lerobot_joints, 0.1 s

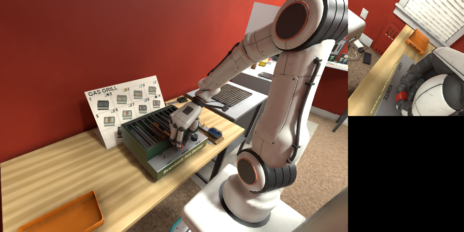R joints 26 5 132 -115 -85 65, 379 -6 886, 0 12 -99, 0 99 12, 5, tips 23 54 174, 35 87 179, 7 75 175, -15 61 80, -32 59 72. Torso joints 459. Base. Camera 37 399 1401, 58 -58 -57, -67 -74 7
{"j1.pos": 26.3, "j2.pos": 4.6, "j3.pos": 131.6, "j4.pos": -114.5, "j5.pos": -85.4, "j6.pos": 65.2, "grip.pos": 4, "thumb_x.pos": 22.7, "thumb_y.pos": 54.3, "thumb_z.pos": 174.4, "index_x.pos": 34.6, "index_y.pos": 87.3, "index_z.pos": 178.8, "middle_x.pos": 7.1, "middle_y.pos": 74.8, "middle_z.pos": 175.5, "ring_x.pos": -14.7, "ring_y.pos": 61.1, "ring_z.pos": 79.7, "little_x.pos": -31.6, "little_y.pos": 59.4, "little_z.pos": 72.0, "t1.pos": 458.8, "forward.pos": 0.0, "left.pos": 0.0, "turn_left.pos": 0.0}

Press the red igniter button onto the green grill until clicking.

{"j1.pos": 26.4, "j2.pos": 4.9, "j3.pos": 132.1, "j4.pos": -113.7, "j5.pos": -85.6, "j6.pos": 64.5, "grip.pos": 0, "thumb_x.pos": 25.1, "thumb_y.pos": 83.4, "thumb_z.pos": 163.0, "index_x.pos": 30.6, "index_y.pos": 68.0, "index_z.pos": 172.3, "middle_x.pos": 7.3, "middle_y.pos": 63.5, "middle_z.pos": 169.6, "ring_x.pos": -15.0, "ring_y.pos": 61.3, "ring_z.pos": 79.5, "little_x.pos": -30.3, "little_y.pos": 58.8, "little_z.pos": 72.6, "t1.pos": 457.8, "forward.pos": 0.0, "left.pos": 0.2, "turn_left.pos": 0.0}
